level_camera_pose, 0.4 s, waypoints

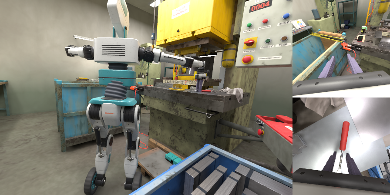R 530 101 1216, 0 100 0, 7 0 -100, 40. L -398 -158 1555, 24 50 83, 96 0 -28, 50. Base. Camera 890, 1 16 99, 100 -4 0
R633525554500600500507500400040 L400460639524550583596500472050 B500500500

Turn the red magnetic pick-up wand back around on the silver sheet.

R629513558503600504514503401040
